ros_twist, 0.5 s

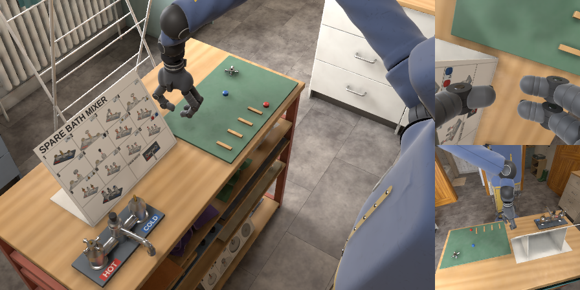R 810 -185 166, -1 1 -100, -99 -16 1, 24, tips 0 -24 158, 15 22 160, -15 22 160. Base. Camera 175 694 1192, 33 -58 -74, -88 -48 -1

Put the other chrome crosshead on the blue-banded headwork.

twist: {linear: {x: 0.018, y: -0.278, z: -0.025}, angular: {x: -0.01, y: 0.00, z: 0.14}}
gripper: {position: 0.024}
thumb: {thumb_x: 0.000, thumb_y: 0.000, thumb_z: 0.000}
index: {index_x: 0.000, index_y: 0.000, index_z: 0.000}
middle: {middle_x: 0.000, middle_y: 0.000, middle_z: 0.000}
cmd_vel: {linear: {x: 0.000, y: 0.000}, angular: {z: 0.000}}
